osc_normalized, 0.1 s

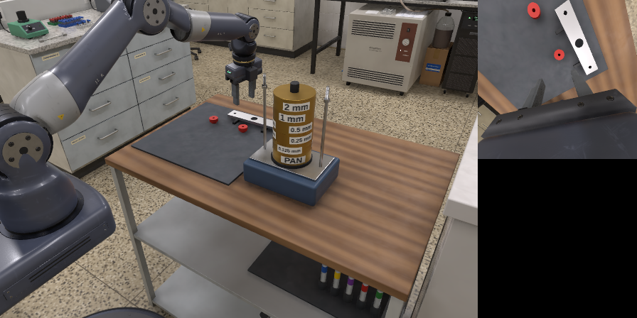R 720 -42 153, 8 10 -99, 97 -23 6, 55. Base. Camera -146 -687 628, 66 52 -55, 59 -80 -4

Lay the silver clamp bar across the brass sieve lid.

[0.044, 0.077, -0.106, -0.044, 0.024, 0.094, 0.01, 0.000, 0.000, 0.000]
